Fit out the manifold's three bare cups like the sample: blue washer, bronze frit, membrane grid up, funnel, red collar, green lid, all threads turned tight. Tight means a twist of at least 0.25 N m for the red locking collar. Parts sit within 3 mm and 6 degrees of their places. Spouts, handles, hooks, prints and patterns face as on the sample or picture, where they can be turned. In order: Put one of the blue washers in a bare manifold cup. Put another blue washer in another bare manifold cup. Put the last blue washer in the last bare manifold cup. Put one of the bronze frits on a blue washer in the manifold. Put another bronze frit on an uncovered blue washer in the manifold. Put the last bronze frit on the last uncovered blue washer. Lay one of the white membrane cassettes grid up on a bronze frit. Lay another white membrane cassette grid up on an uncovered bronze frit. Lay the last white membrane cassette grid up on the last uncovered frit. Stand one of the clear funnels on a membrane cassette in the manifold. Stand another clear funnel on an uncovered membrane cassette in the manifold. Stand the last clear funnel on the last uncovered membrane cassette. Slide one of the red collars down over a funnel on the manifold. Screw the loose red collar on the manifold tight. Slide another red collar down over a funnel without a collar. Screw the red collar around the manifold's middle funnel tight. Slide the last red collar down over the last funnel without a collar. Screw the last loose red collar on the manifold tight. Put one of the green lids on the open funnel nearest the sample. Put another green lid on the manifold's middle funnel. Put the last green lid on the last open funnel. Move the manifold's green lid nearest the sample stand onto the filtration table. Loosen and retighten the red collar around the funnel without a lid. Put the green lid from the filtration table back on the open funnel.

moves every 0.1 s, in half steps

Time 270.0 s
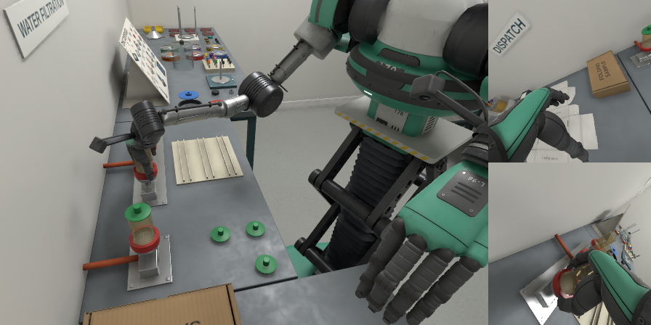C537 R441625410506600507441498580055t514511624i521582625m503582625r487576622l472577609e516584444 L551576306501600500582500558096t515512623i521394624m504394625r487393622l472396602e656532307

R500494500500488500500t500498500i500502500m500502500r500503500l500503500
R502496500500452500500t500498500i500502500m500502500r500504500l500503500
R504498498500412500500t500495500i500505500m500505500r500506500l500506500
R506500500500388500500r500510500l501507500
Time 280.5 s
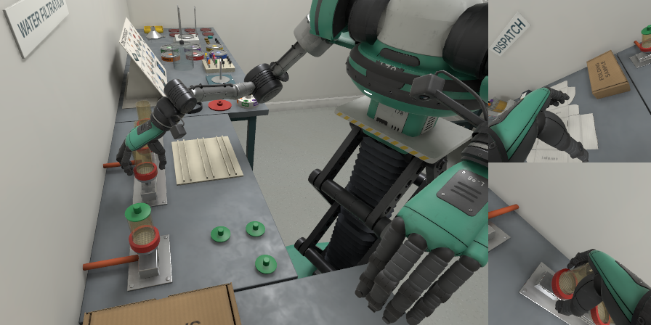C537 R442624410495599509408499461066t515506624i521587626m503587625r488588622l473589609e520590481 L551576306501600500582500558096t515512623i521394624m504394625r487393622l472396602e656531307

R502498504498382498500
R500498506496386498500
R498498506496386498500e459452515
R498502506498388498500
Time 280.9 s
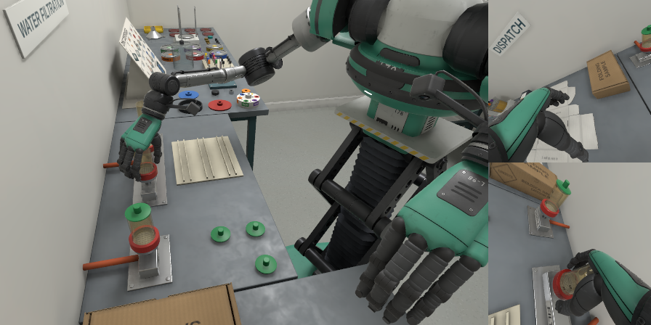C537 R443624410491600503465499406066t515506624i521587626m503587625r488588622l473589609e514581490 L551575306501600500582500558096t515512623i521394624m504394625r487393622l472396602e656532307

R496500504496410500500
R498498500496452498500
hold
hold
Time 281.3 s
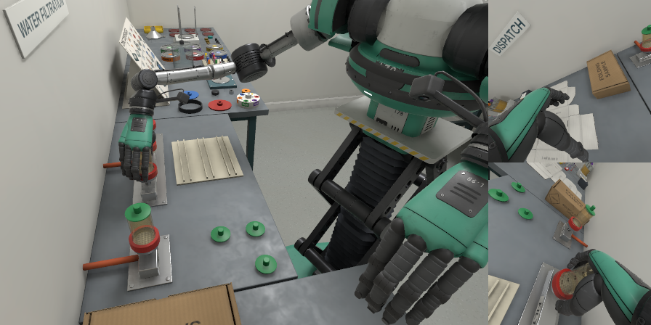C537 R442624411492600498505498400066t515506624i521587626m503587625r488588622l473589609e509577485 L551576306501600500582500558096t515512623i521394624m504394625r487393622l472396602e656532307

hold
R500500500
R500498500t500503500i500498500m501498500r500498500l500499500
R500478500t501504500i500499500m501499500r500497500l500498500
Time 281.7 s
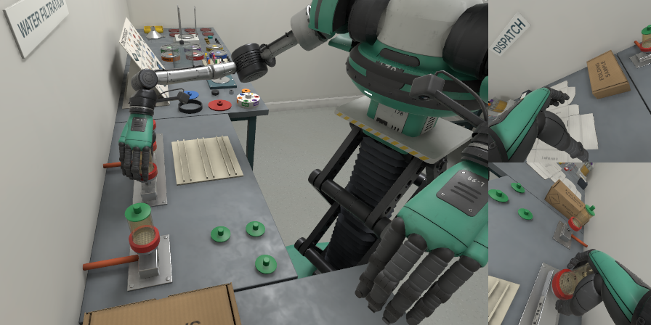C537 R442624411492600498504498400064t515507624i521586626m504586625r488587622l473588609e509577485 L551576306501600500582500558096t515512623i521394624m504394625r487393622l472396602e656532307

R500456500t501511500i499495500m500497500l500498500
R500440500t500502500i500499500m500499500
R500442500t500498500
R500462500i500501500
